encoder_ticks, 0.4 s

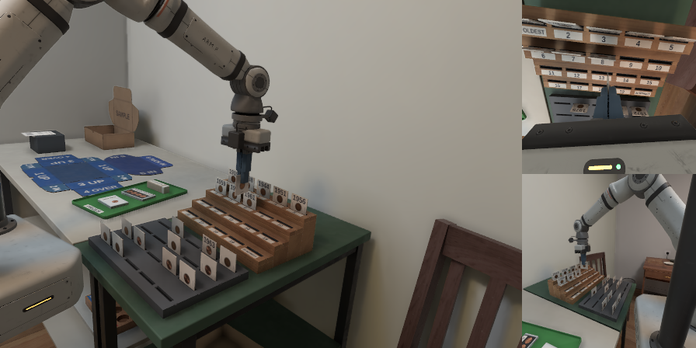R joints -69 33 87 0 61 -17, 268 546 984, 0 -1 -100, 100 -6 0, 0. Torso joints 472. Base. Camera 733 -135 1238, -50 82 -28, 84 54 8
1260,2418,3042,2044,2739,1856,0,472,0,0,2048

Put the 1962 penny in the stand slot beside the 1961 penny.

1299,2495,2924,2044,2776,1251,0,472,0,0,2048
